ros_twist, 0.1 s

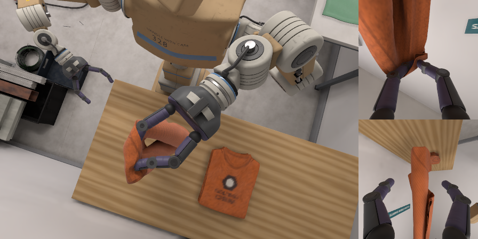R 369 -232 432, 39 74 -54, -89 46 -1, 106, tips 0 -62 146, 0 61 146. L 506 88 900, 87 -50 0, 50 87 0, 0, tips 0 3 146, 0 -10 148. Base. Camera 456 134 1216, -10 -3 -99, -32 95 0

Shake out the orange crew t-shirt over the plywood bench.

right_twist: {linear: {x: 0.000, y: 0.000, z: 0.000}, angular: {x: 0.00, y: 0.00, z: 0.00}}
right_gripper: {position: 0.106}
right_thumb: {thumb_x: 0.000, thumb_y: 0.000, thumb_z: 0.000}
right_index: {index_x: 0.000, index_y: 0.000, index_z: 0.000}
left_twist: {linear: {x: 0.000, y: 0.000, z: 0.000}, angular: {x: 0.00, y: 0.00, z: 0.00}}
left_gripper: {position: 0.000}
left_thumb: {thumb_x: 0.000, thumb_y: 0.000, thumb_z: 0.000}
left_index: {index_x: 0.000, index_y: 0.000, index_z: 0.000}
cmd_vel: {linear: {x: 0.000, y: 0.000}, angular: {z: 0.00}}
